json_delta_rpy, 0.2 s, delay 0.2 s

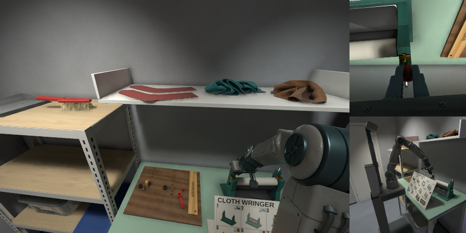R 550 -116 237, 42 5 -91, -12 99 0, 13. Base. Camera 15 160 808, 90 10 -42, 11 -99 0

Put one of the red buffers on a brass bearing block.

{"arm": {"position": {"x": 3.8, "y": 0.7, "z": -3.2}, "grip": 0.00}}
